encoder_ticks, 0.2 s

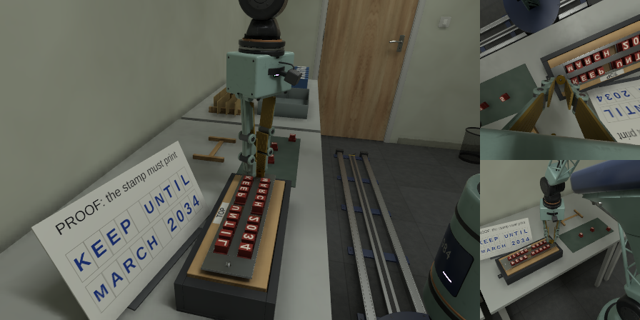R joints -1 24 127 1 29 -149, 602 11 108, 0 0 -100, 51 86 0, 28. Torso joints 37. Base. Camera 512 624 413, 18 -88 -43, -98 -21 3
2037,2326,3495,2054,2373,356,28,37,0,0,2048

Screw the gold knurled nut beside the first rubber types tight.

2031,2325,3495,2052,2374,141,20,37,0,0,2048
